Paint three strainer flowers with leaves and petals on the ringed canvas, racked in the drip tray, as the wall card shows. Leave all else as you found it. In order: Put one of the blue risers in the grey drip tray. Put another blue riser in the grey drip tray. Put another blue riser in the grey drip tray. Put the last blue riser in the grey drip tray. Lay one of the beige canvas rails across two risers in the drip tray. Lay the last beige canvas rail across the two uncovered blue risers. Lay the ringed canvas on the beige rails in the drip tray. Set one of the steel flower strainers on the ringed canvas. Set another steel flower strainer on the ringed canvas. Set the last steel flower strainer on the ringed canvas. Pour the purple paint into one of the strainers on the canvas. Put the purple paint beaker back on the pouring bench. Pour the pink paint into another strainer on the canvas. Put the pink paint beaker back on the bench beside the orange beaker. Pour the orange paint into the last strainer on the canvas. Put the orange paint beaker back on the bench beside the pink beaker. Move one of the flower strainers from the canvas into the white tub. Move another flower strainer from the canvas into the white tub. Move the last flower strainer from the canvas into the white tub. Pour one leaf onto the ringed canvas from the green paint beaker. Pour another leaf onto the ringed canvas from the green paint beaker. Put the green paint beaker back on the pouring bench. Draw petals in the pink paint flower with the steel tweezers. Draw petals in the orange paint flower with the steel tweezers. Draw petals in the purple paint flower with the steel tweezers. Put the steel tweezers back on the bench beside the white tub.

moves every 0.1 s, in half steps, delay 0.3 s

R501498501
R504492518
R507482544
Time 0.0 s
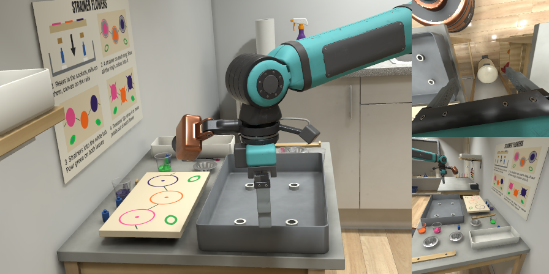C517 R518597452500600500492500400110

R510470578500502500500
R511460605
R511456622500502500500
R513454629500502500500
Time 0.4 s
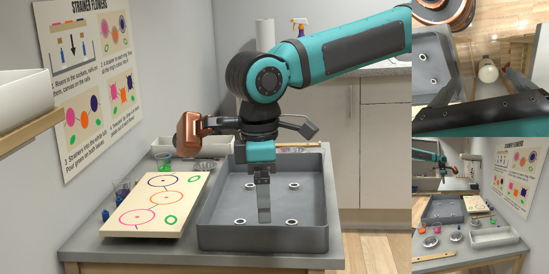C517 R518595458500600500491500400110

R514454630501504501500
R516454632
R516452632
R514452633500502500500
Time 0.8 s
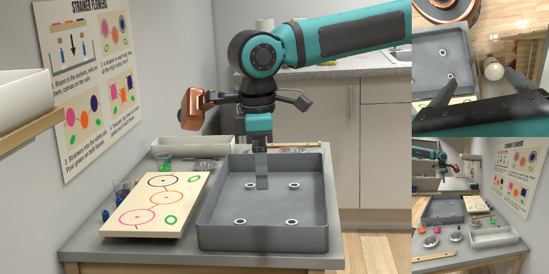C517 R520588479500600499490499401110

R513452632
R514454633501504499500
R513454632
R513452632503504500500
